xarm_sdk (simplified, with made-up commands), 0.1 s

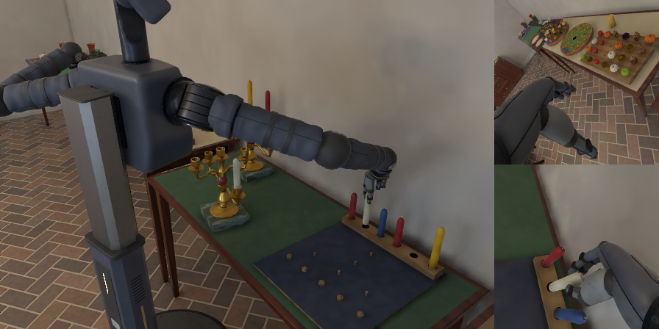R 587 -465 154, -3 -1 -100, 86 50 -3, 14, tips 15 30 124, 24 59 126, 6 58 126, -10 41 57, -22 41 52. L 200 579 424, 0 0 -100, -62 -78 0, 96, tips 15 12 123, 21 -106 124, 4 -106 125, -13 -107 122, -28 -104 102. Camera -570 -929 889, 67 59 -45, 65 -76 -3
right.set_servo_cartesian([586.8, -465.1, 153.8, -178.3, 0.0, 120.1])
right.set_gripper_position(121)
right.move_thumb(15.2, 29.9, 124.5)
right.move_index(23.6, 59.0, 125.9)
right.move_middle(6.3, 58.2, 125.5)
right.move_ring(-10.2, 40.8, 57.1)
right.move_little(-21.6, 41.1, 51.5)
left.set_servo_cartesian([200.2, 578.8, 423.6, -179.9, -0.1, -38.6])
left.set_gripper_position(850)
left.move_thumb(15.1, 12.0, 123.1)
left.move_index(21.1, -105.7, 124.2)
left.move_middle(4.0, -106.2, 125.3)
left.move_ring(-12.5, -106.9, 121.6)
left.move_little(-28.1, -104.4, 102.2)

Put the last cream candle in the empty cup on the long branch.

right.set_servo_cartesian([572.7, -444.2, 192.6, -177.8, -0.3, 120.2])
right.set_gripper_position(2)
right.move_thumb(16.2, 47.0, 119.5)
right.move_index(21.9, 50.0, 122.9)
right.move_middle(5.8, 51.6, 122.6)
right.move_ring(-10.4, 41.0, 56.9)
right.move_little(-21.3, 41.6, 51.1)
left.set_servo_cartesian([199.9, 579.0, 423.3, -179.9, -0.1, -38.5])
